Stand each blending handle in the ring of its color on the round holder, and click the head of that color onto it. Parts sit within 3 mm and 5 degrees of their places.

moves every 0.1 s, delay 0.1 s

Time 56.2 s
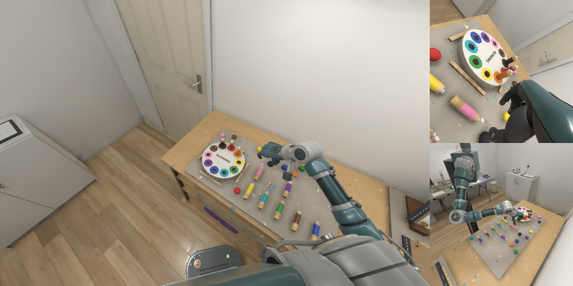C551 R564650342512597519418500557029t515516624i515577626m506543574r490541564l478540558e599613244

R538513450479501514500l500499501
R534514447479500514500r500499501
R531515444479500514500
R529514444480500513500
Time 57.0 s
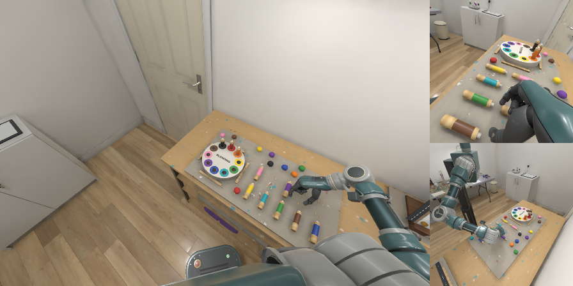C551 R590660300475590465418499557029t515516624i515577626m506543574r490540566l478539559e605604228

R505503487495499503500
R501501495
hold
hold
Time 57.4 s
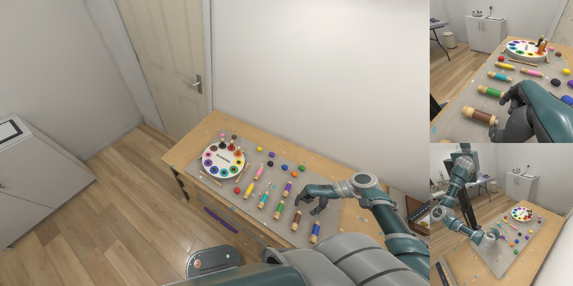C551 R593662293470586458418499557029t515516624i515577626m506543574r490540566l478539559e605604227

hold
hold
R499500500
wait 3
R496509495t500506501i499494500
R492518491500501499500t500511501i499488500
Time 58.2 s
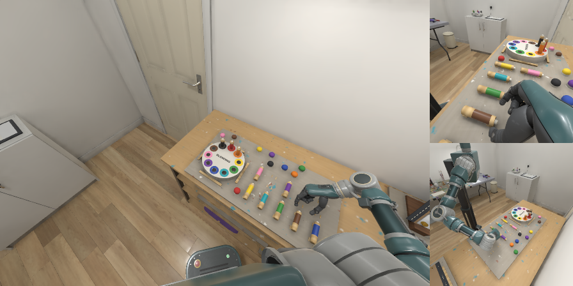C551 R593662293471586458418500557029t515516624i515577626m506543574r490540566l478539559e605604227

R491522489t500512500i500487500
R492519490t500513500i501488500
R494513493500500500500t501506500
R496507496t500504500
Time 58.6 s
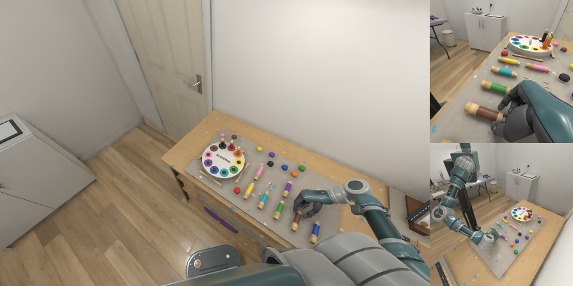C551 R591670290471586458418500557010t515529625i515563626m506543574r490540566l478539559e603606225

Rt501504498i501493498
Rt501510496i502488496m500500497r500501498l501501498
Rt501513496i502486495r500500497
R499498500t500511497i501489496m500500497r500500497l501501497
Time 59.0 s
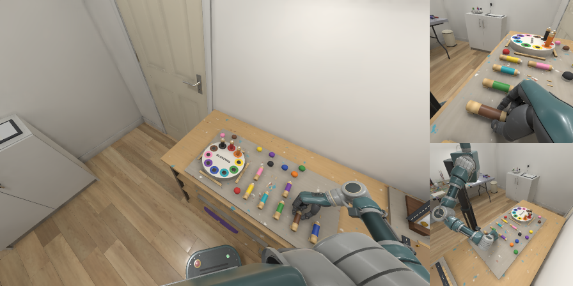C551 R590672289471586458418500557008t515529625i516562626m506543574r490540565l479539559e602607224

R497486501504500498500t500507498i501493498m500500497r500500497
R493474504508500495500m500500497r500500497l500500498
R479468514513500491500t501508498m500500497r500500497l500500498
R464470527517500488500m500500497l500500498
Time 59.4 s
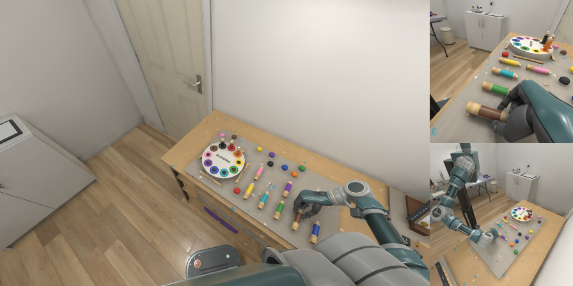C551 R589667290474589462418500557009t515529624i516561626m506544569r490540562l479540556e602606221

R453475538519500487500
R448481544519500487500t501509498i501491498m500500497r500501498l500501498
R445484546518500487500t501511497i501490497
R445485546519500487500t502512497i502488496m500501498r500501498l500501498
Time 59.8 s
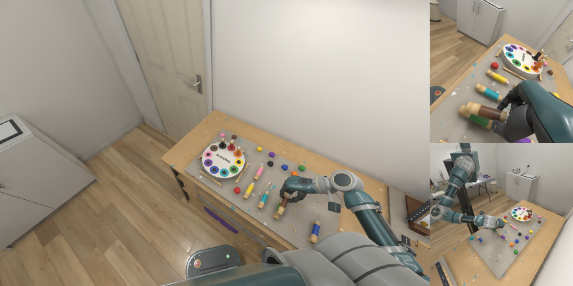C551 R573657305491599486418500557009t515529624i516561626m506544566r490540559l479540554e600608219

R445485546519500488500t502514497i502487496m500501498
R445486545519500488500t502515496i502486495r499501498e483524536
R444486545519500488500t502516496i502485495e475529540
R444486545520500487500m500500499r500501499e467531543
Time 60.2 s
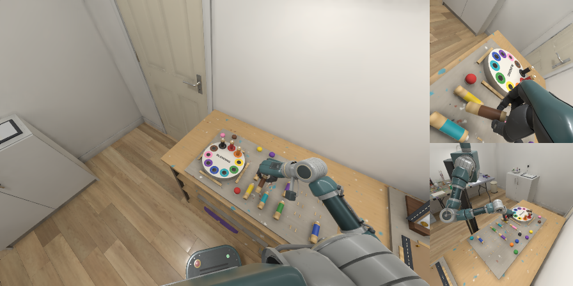C551 R551651324509599511418501557008t515529624i516561626m506545564r490541557l478541552e597615232

R444486546520500487500r500501499e461530544
R445487546519500487500t501515496e454527544
R445487545519500487500e450523542
R445488545519500487500e447518539
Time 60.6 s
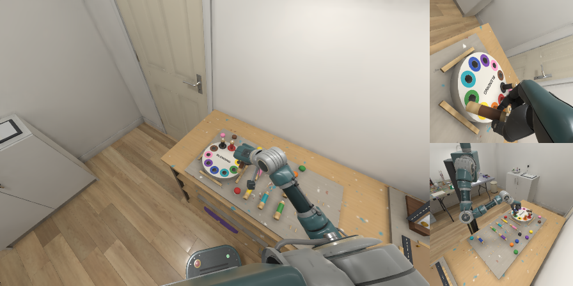C551 R530645344526589537418500557008t515530625i515561626m506545563r490543556l478541551e581627250

R445488544519500487500
R446489544519500487500
R451498540519500487500
R458509534517500488500
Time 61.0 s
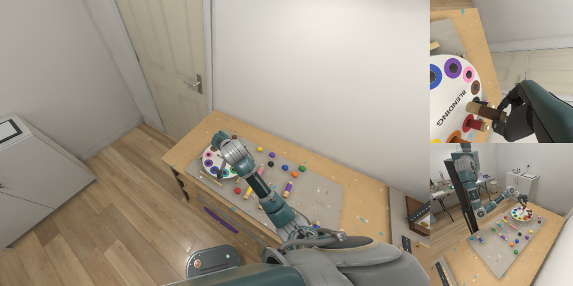C551 R509639363541570558418500557008t515530625i515561626m506545563r490543556l478541551e559633265

R473520519513499490500
R487524507508499494500e494501499
R497519500e504500498
R501509499501500499500t502511497i502489497l500501499
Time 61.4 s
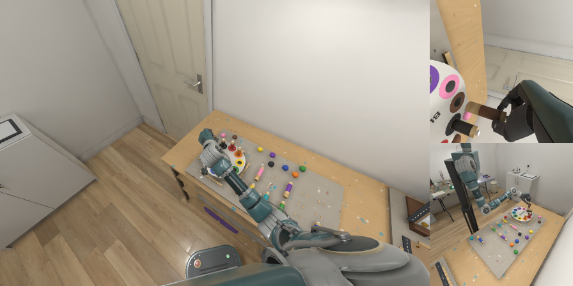C551 R497644373548553570418500557008t515530625i515561626m506545563r490543556l478541551e549634268

Rt501507498i501493498
R498501499m500500501r500500501l501500501
Rm500500502
R499502499500500501500r500500502
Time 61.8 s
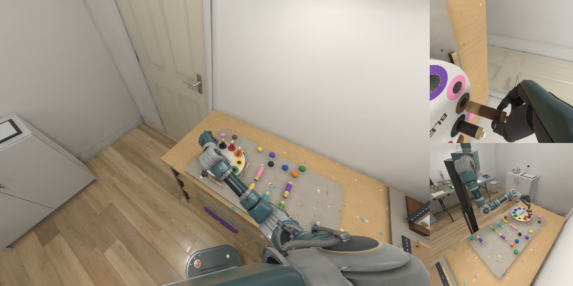C551 R497646373549551570418500557009t515529624i516561626m506545563r490543556l478542551e549634268

R500505499500500503500
R500509499
R499512499
R498515499
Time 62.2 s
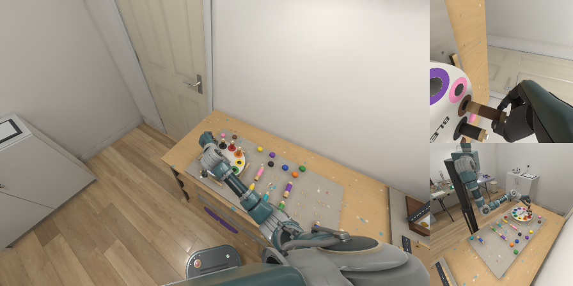C551 R497649373547553570418498557009t515529624i515561626m506545564r490542558l479542552e549634267

R499517499
R499514499
R500511498
hold
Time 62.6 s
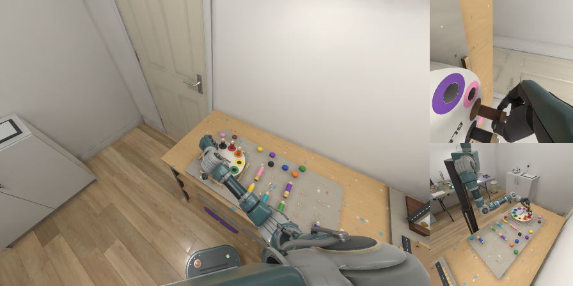C551 R497655374548553570418498557009t515529624i515561626m506545564r490543558l479542552e549635266

R499502499
hold
hold
R500500499t501506499i501494499
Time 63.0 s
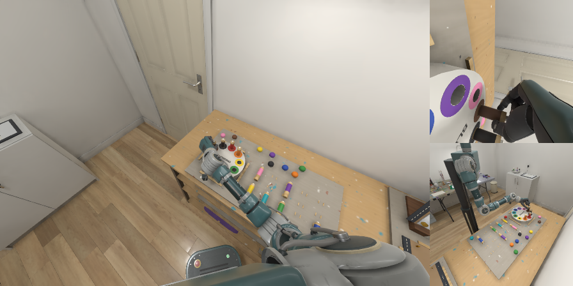C551 R497657374548553570418498557009t515529624i515561626m506545564r490543558l479542552e548635265

Rt500502500i500498500
Rt500499500i500501500
R499498499499500500500t500499500
R500487500495500503500t500498500i500502500
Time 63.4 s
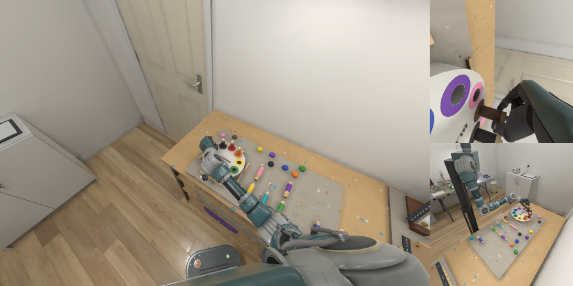C551 R497657374547553570418498557011t514528625i515563626m506545565r490543558l479542552e548635265

R502473501490500507500t500498500
R510464505484500511500t500495500i499507500m500499501r500499501l500499501
R518463509479500514500t501490500i500512499m500498504r500500502l500498504
R530472515476499515500t501490500i500512499m500500503r500497504l500499503
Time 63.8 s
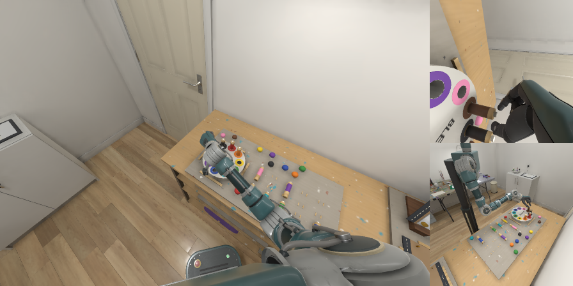C551 R499649374542566563418498558015t514525625i515566626m506545565r490542558l479541552e551633271

R540486520475499516500t500494500m500500502r500497504l500500503
R552502524474499517500m500500506r500498504l500500503
R559513524474500518500r500500502l500500502
R561519514474500518500r500500502l500500502
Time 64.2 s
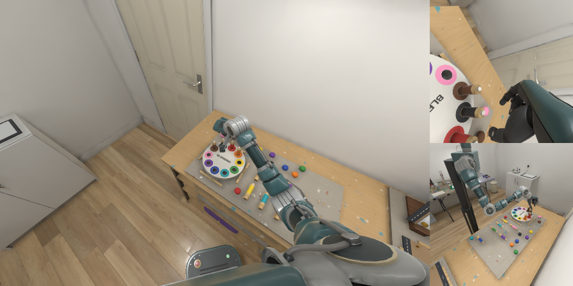C551 R517644382521593531418500557029t515516625i515577625m506543571r490539563l478540557e564621287

R559520500475500518500m500500502r500500502
R555519481476500517500
R552519465476500517500r500501501l501499501
R548519452477500516500
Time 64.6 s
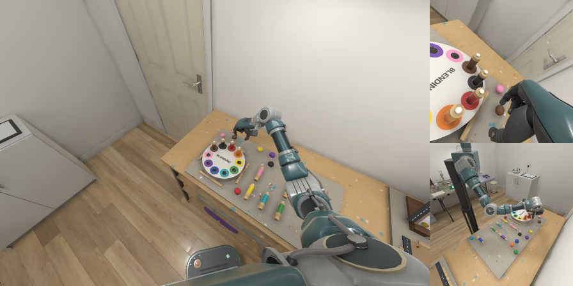C551 R538651381500600501418499558029t515516625i515578625m506543574r490539565l478540559e570616289

R544518448479500514500e520502482
R539517448481500512500
R534516453482500511500
R526512464486499509500
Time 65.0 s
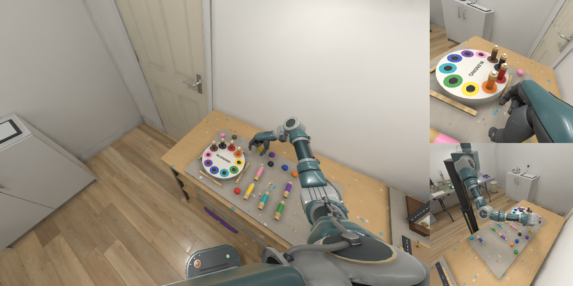C551 R556658361479594472418499558029t515516625i515577625m506543574r490540566l479539559e579616282

R518508475490499506500
R508504486
hold
R499499499500500500500
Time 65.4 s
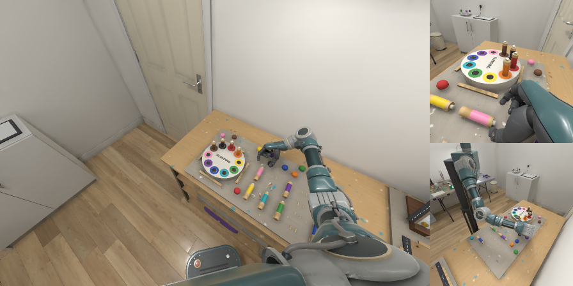C551 R564662349470586458418500557029t515516625i515577625m506543574r490540566l479539559e582616278

hold
R499499499
R498501497t500503500i500497500
R496508493t500509500i500492500
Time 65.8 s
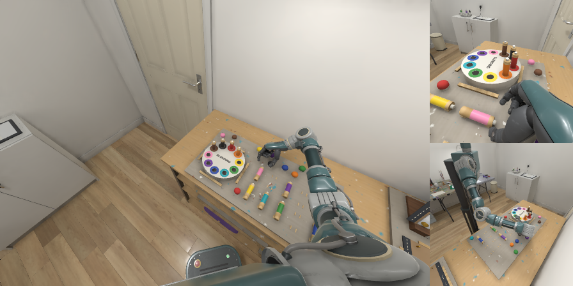C551 R564662349470586458418500557029t515516625i515578625m506543574r490540566l479539559e583616279

R493516489t500512500i500488500
R492520487t500512500i500488500
R492519488t500506500i500493500
R494514491t501506499i501495499m500500499r500500499
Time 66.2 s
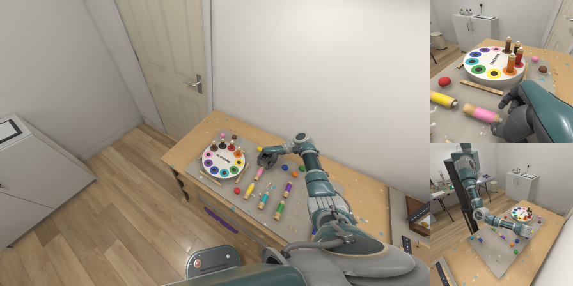C551 R562669345470586458418500557010t515529625i515565626m506543574r490540566l479539559e581619275

R496507495t500501500i500498500m500501500r500500501
Rt500503499i500497499
Rt501508498i501492498m500500499r500501499l500500499
Rt501514496i502487496m500500497r500500497l500500497
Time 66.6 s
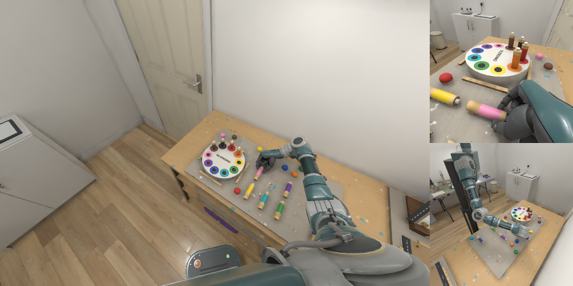C551 R560672344470586458418500557009t515530625i515563625m507544574r490540566l479539559e581619274

R499498498500500499500t501515496i502486496
R499488498504500497500m500500497r500500497l501500497
R498476498509501493500m500500497r500500497
R493463498515501489500i502486495m500500497r500500497l501501498
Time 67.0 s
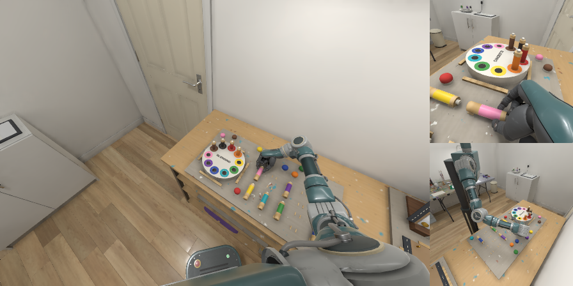C551 R560669344473588461418500557007t515531624i515562625m507544571r490540563l479539556e582620272

R485457498519500487500m500500497r500500497l500500498
R473459502522499485500
R462467505524500484500m500500497r500501497l500500498
R450477508524500484500e487512490
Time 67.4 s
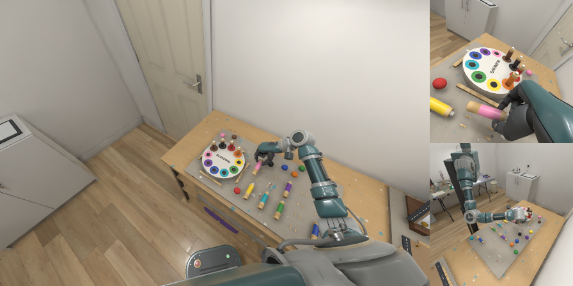C551 R554654346492599487418501558007t515531625i515562625m507544567r491540559l479540554e586621262

R442484510524500484500m500500497l500501498e478515496
R437489511524500483500m500500497r499501499e472517501
R436491511525500483500e467517504
R437491512525500484500e461518505
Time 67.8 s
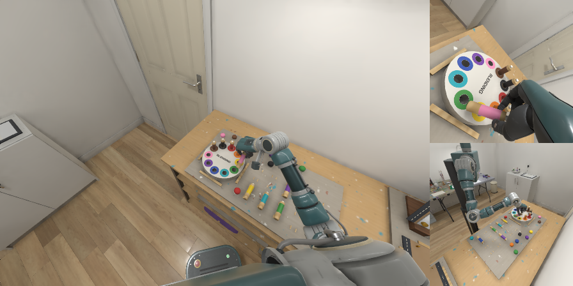C551 R531648351516597521418501558007t515531625i515562625m507544563r490541557l479541552e579626260

R438491512525499484500m500501499r500501499l500501499e456517505
R438492512525500483500
R439493512525500483500
R444495511523500484500
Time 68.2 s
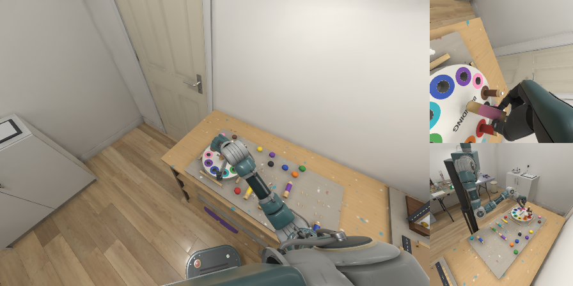C551 R507644358536578551418500558008t515531625i515562625m507545562r490542556l478542551e561633262

R452499509520500486500e472502511
R468507506516500489500e492497514
R485514503511500492500e505496511
R496512500e506497504
